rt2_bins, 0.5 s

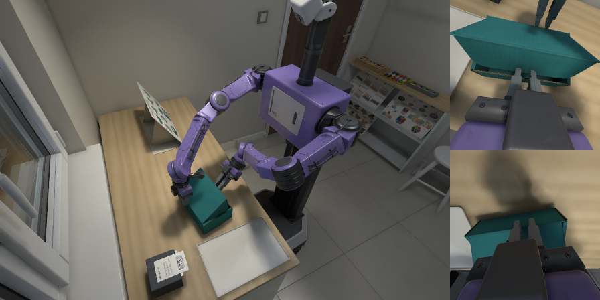R 620 -30 833, 1 0 -100, 6 -100 0, 18. L 452 -11 846, 72 4 -70, 6 -100 0, 18. Base. Camera 812 597 1746, -39 -61 -69, -85 52 2

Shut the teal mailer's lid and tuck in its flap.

0 112 127 149 128 128 128 207 131 128 127 128 135 128 207 128 128 128
